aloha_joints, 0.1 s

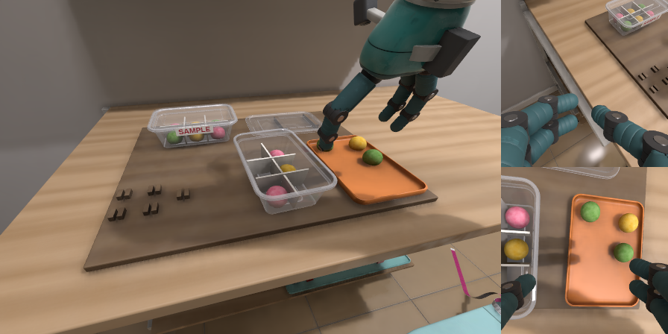R joints 55 62 -41 132 58 -103 153, 410 -237 106, 30 -12 -95, 10 -98 16, 92, tips 0 -57 146, 12 51 147, -12 52 147. L joints 52 109 -54 132 -96 27 -76, 433 302 171, 54 -37 -75, -57 -82 -1, 12, tips 0 15 146, 12 -14 147, -12 -14 147. Torso joints 467. Base. Head -14 36. Camera 192 -22 232, 78 -20 -59, -25 -97 0
[0.911, 1.899, -0.946, 2.302, -1.678, 0.471, -1.324, 0.10, 0.000, 0.015, 0.146, 0.012, -0.014, 0.147, -0.012, -0.014, 0.147, 0.951, 1.086, -0.718, 2.307, 1.010, -1.805, 2.663, 0.73, 0.000, -0.057, 0.146, 0.012, 0.051, 0.147, -0.012, 0.052, 0.147, 0.467, 0.000, 0.000, 0.000, -0.249, 0.630]

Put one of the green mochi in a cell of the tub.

[0.911, 1.899, -0.946, 2.302, -1.679, 0.472, -1.324, 0.10, 0.000, 0.015, 0.146, 0.012, -0.014, 0.147, -0.012, -0.013, 0.147, 0.910, 1.142, -0.694, 2.328, 0.996, -1.722, 2.571, 0.61, 0.000, -0.050, 0.146, 0.012, 0.039, 0.147, -0.012, 0.041, 0.147, 0.467, 0.000, 0.000, 0.000, -0.250, 0.627]
